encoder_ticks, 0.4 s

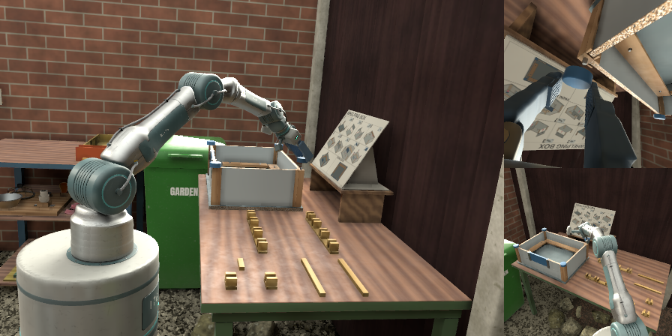R joints -54 49 58 -22 29 30, 578 689 986, 55 45 -70, -63 77 0, 42. Torso joints 81. Base. Camera 423 -987 1312, -2 97 -23, 100 4 7
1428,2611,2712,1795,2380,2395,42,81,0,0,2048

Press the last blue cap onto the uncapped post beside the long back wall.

1423,2615,2718,1775,2369,2417,32,81,0,0,2048
